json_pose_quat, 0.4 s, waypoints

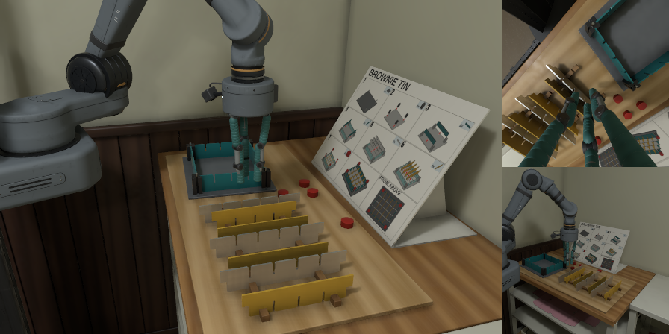R 417 -203 100, 0 1 -100, 31 95 1, 25. Base. Camera -9 -873 470, 50 77 -41, 84 -54 0
{"arm": {"position": [0.417, -0.203, 0.100], "rotation": [0.002, -0.159, -0.987, -0.003], "gripper": 0.025}, "base": [0.000, 0.000, 0.000]}

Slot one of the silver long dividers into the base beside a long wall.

{"arm": {"position": [0.410, -0.228, 0.077], "rotation": [0.001, -0.155, -0.988, -0.003]}}
